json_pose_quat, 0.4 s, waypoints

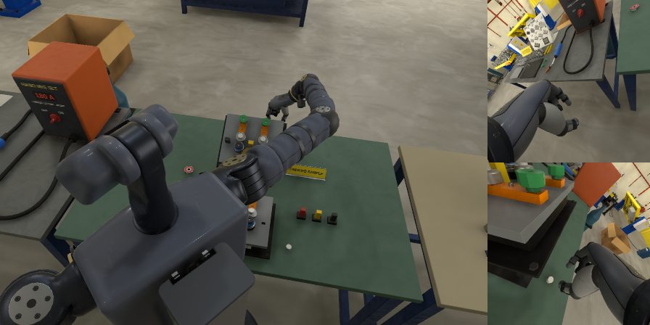R 387 -688 104, 0 1 -100, 79 61 0, 17, tips 15 24 124, 15 69 126, 7 44 74, -10 40 65, -21 39 59. L 412 409 173, 1 0 -100, -98 17 -1, 17, tips 15 -25 125, 15 -69 126, 7 -43 74, -10 -40 66, -21 -39 59. Base. Camera -267 84 938, 49 -45 -74, -64 -76 4
{"right": {"position": [0.387, -0.688, 0.104], "rotation": [0.001, -0.440, -0.898, -0.002], "gripper": 0.017, "thumb": [0.015, 0.024, 0.124], "index": [0.015, 0.069, 0.126], "middle": [0.007, 0.044, 0.074], "ring": [-0.010, 0.040, 0.065], "little": [-0.021, 0.039, 0.059]}, "left": {"position": [0.412, 0.409, 0.173], "rotation": [0.003, -0.643, 0.766, -0.001], "gripper": 0.017, "thumb": [0.015, -0.025, 0.125], "index": [0.015, -0.069, 0.126], "middle": [0.007, -0.043, 0.074], "ring": [-0.010, -0.040, 0.066], "little": [-0.021, -0.039, 0.059]}, "base": [0.000, 0.000, 0.000]}

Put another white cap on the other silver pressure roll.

{"right": {"position": [0.390, -0.687, 0.016], "rotation": [-0.001, -0.421, -0.907, -0.002], "middle": [0.006, 0.044, 0.075]}, "left": {"position": [0.411, 0.409, 0.173], "thumb": [0.015, -0.024, 0.125], "index": [0.016, -0.069, 0.126], "little": [-0.021, -0.040, 0.058]}}
